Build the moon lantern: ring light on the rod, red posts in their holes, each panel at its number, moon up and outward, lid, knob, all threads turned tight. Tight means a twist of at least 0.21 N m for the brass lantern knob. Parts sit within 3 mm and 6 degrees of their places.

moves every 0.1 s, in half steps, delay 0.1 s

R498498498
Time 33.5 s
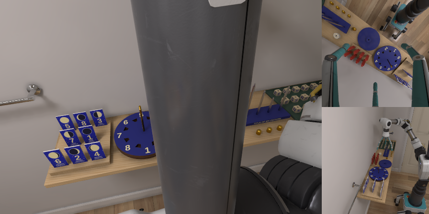C540 R513569386500600500404500472175t500404700i583548700m417548700e591516349

R502494498t500506500i495497500m505497500
R505488503t500512500i490494500m510494500
R516492509500498500500t500512500i490494500m510494500
R529506520t500511500i491495500m509495500
R543526529500496500500t500511500i490495500m510495500
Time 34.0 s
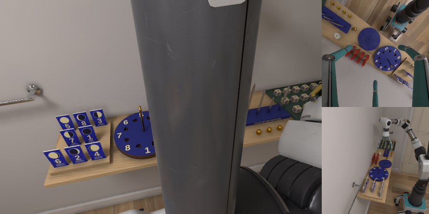C540 R514568386500600500404500472156t500416700i573542700m427542700e592516349

R553544539500496500500t500511500i491495500m509495500
R562556545500496500500t500511500i491495500m509495500
R570564549500494500500t500511500i491494500m509494500
R573566552500494498500t500511500i491494500m509494500
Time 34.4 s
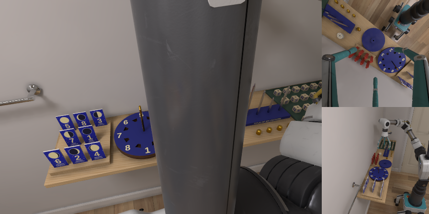C540 R522574393500600500405499470129t500430700i562536700m438536700e598521350

R575568552502494498500t500511500i490494500m510494500e545546499
R573566552502494498500t500511500i490495500m510495500
R571566551t500511500i490495500m510495500
R570564549500494500500t500512500i490494500m510494500
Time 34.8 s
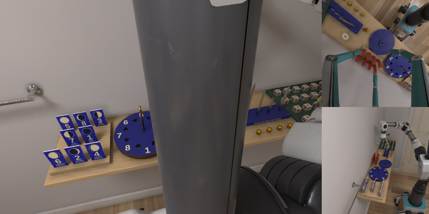C540 R535586402500600500406500467100t500445700i549528700m451528700e605529350

R569564551500494500500t500512500i490494500m510494500
R568562549t500505500i490494500m510494500
R566560546502496498500t500505500i496497500m504497500
R565558544502496498500t500501500i499500500m501500500
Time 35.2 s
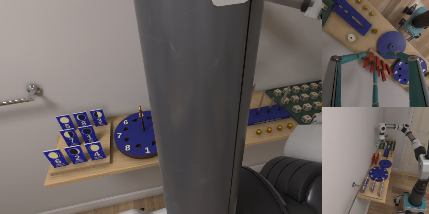C540 R547597411500600499407499464071t500459700i537521700m463521700e611537350

R563558543502494498500t500509498i491495498m509495498
R561556543500494500500t500502500i498499500m502499500
R561556543500494500500t500507499i492495499m508495499e515542505
R559554539t500497501i503502501m497502501e515544505
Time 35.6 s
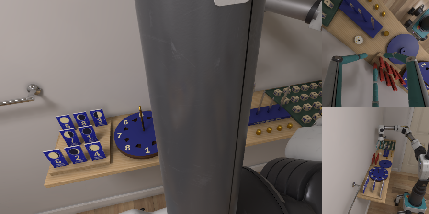C540 R558607418500600500408500461057t500465699i530517699m470517699e614543350

R561552531502496498500e519538498
R563548523502496498500
R563546519
R558546514500496500500
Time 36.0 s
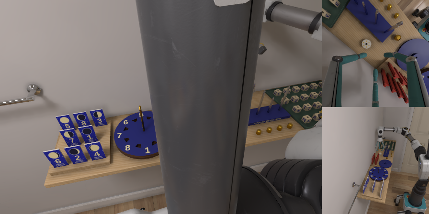C540 R568617425500600500409500458062t500462700i532519700m468519700e617549350

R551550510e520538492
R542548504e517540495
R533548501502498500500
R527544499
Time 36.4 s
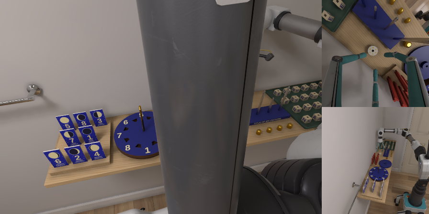C540 R577625427500600499410499457063t500462700i533519700m467519700e620555348

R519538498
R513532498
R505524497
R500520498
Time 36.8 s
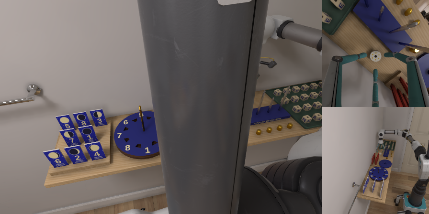C540 R582632427499600500410500456063t500462700i533519700m467519700e623558347

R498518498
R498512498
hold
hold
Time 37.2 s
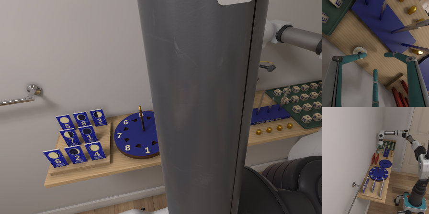C540 R582636427500600500410500456063t500462700i533519700m467519700e623560347

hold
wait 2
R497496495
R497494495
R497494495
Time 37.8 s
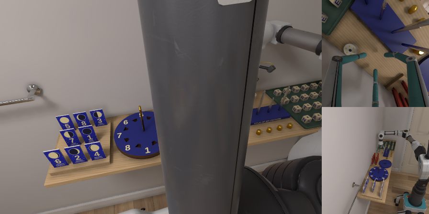C540 R582637427500600500410500456063t500462700i533519700m467519700e623560347

hold
hold
R511496504502494500500
R525494515504488499500
R549492530508480500500
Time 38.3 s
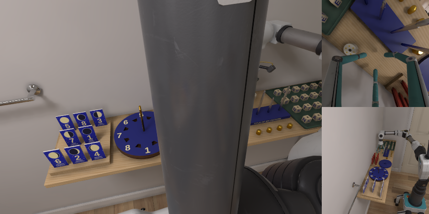C540 R582636427500600501410500456063t500462700i533519700m467519700e623560347

R565492542510474500500
R576492548512470500500
R576492548512470500500
R559496539510476500500
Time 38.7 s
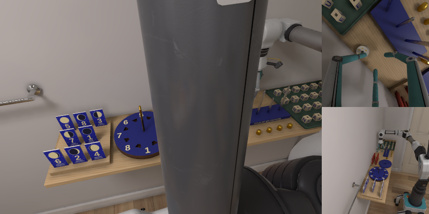C540 R591635434499600505417502444063t500462700i533519700m467519700e624561346

R540502524508482500500
R518504510
R507502504
R500498500
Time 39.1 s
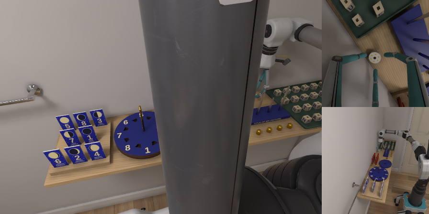C540 R600636440498600509424504435063t500462700i533519700m467519700e625562345

hold
hold
R496510497t500503500i497498500m503498500
R498524500t500505500i495497500m505497500e494500509
R498532500t500505500e495504505
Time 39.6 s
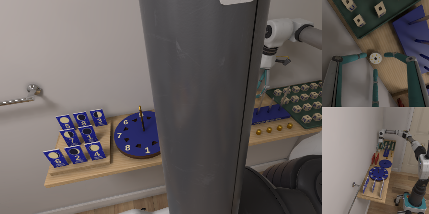C540 R600636440498599510425505434062t500463700i532519700m468519700e625563346

R498526500t500506500i495497500m505497500
R498514498t500506500i495497500m505497500
Rt500506500i495497500m505497500
Rt500506500i495497500m505497500
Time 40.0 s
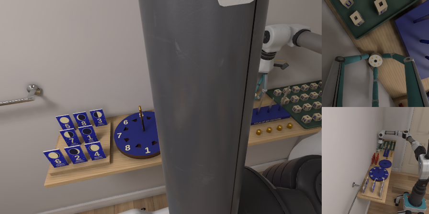C540 R600641441498599510425505434046t500471700i526515700m474515700e624563346

Rt500506500i495497500m505497500
Rt500503499i497498499m503498499
Rt500507497i490494496m510494496
R496486497t500512496i483490494m517490494
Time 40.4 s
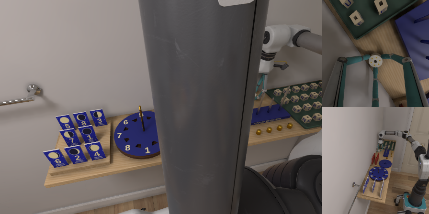C540 R600642441498599510425505434040t500475700i523513700m477513700e624563346

R496472497t500514496i482489494m519489494
R496452497m518490494
R499438496
R499416496i482490494
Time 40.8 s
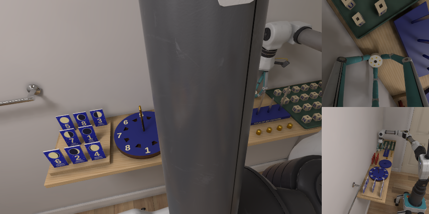C540 R600637441498599510425505434037t500476699i522513699m478513699e624562346

R499396496
R498386498
R498388498
R499410496
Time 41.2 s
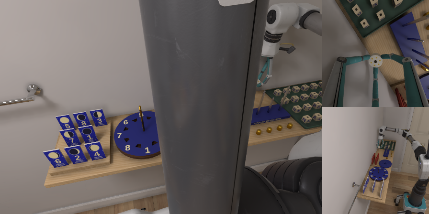C540 R600621441498599510425505434037t500476699i522513699m478513699e624558346

R497434495
R497460495
hold
R498492498
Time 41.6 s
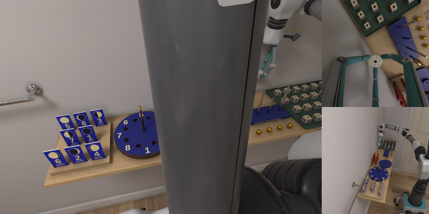C540 R600611440498599510425505434037t500476699i522513699m478513699e622554347

hold
hold
R498486498
R498472498
R498452498e489482504
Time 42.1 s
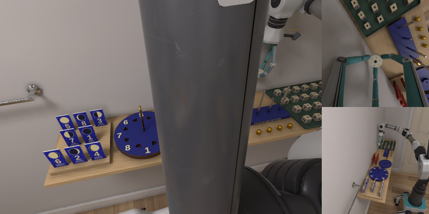C540 R600610441498599510425505434037t500476699i522513699m478513699e622554347

R497442495e484472507
R497444495e484474507
R499456496
R498472498
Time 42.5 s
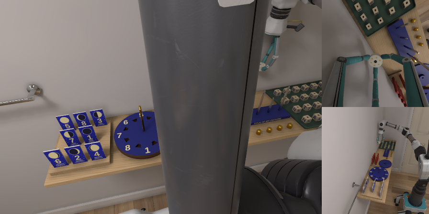C540 R600602440498599510425505434037t500476699i522513699m478513699e620550347

hold
hold
hold
hold
B499502500
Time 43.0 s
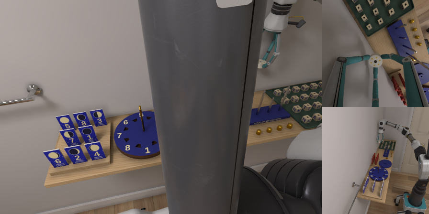C540 R600599441498599510425505434037t500476699i522513699m478513699e619549347

B496510500
B493521500
B489533500
B485544499
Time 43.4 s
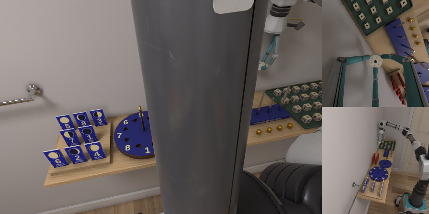C540 R597600438497599510425504435037t500476699i522513699m478513699e616549345

B481552499
B479558499
B478561500
B477564499
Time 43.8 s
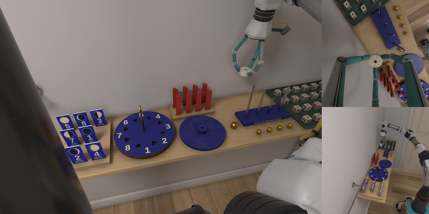C540 R576599423498599510425505435037t500476699i522513699m478513699e598548332

B477564499
B477562499
Ri481491494m517489494 B479558500
B481552500
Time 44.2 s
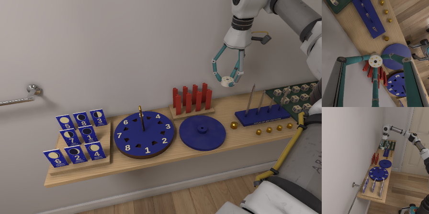C540 R554599407498599510424505435037t500476699i522513699m478513699e576548316

B484545500
B487535500
B491525499
B495514499
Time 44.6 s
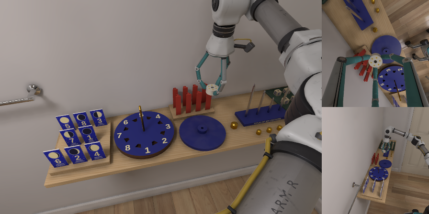C540 R539599396498599510424505435037t500476699i521514699m478512699e559549304

hold
Ri482489494m518491494
hold
hold
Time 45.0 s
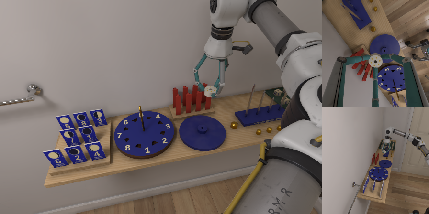C540 R538600395498599510424505435037t500476699i522513699m478513699e556549301

hold
hold
hold
hold
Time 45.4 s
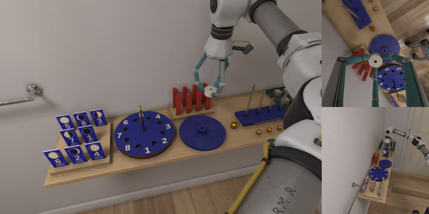C540 R538599394498599510424505435037t500476699i522513699m478513699e556549301

hold
hold
R483496494
R463498492
R429498488
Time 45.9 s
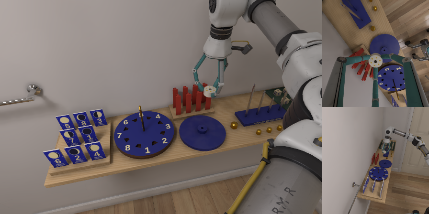C540 R537599394498599510424505435037t500476699i522513699m478513699e556549301

R403500484
R375500481498500500500
R359500479
R351502480498500502500e459482532
